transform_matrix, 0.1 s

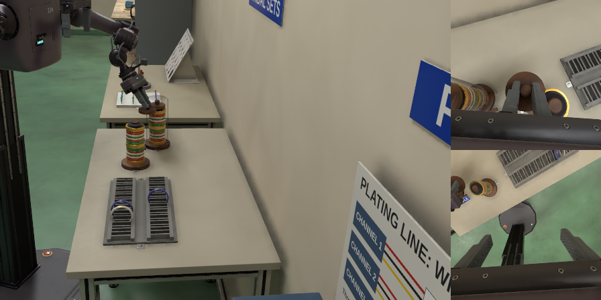R 348 -142 548, 0 0 -100, 0 -100 0, 110. L 457 154 227, 57 -2 -82, -3 -100 0, 18. Base. Camera 1223 -1625 858, -22 89 -39, 96 26 5
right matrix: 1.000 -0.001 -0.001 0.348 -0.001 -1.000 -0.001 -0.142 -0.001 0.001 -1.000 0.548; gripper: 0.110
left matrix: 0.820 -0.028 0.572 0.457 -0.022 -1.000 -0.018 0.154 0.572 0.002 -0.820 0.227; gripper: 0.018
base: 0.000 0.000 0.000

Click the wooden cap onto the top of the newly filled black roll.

right matrix: 1.000 -0.001 -0.001 0.348 -0.001 -1.000 0.000 -0.142 -0.001 0.000 -1.000 0.548
left matrix: 0.820 -0.028 0.572 0.454 -0.022 -1.000 -0.017 0.147 0.573 0.001 -0.820 0.226; gripper: 0.009
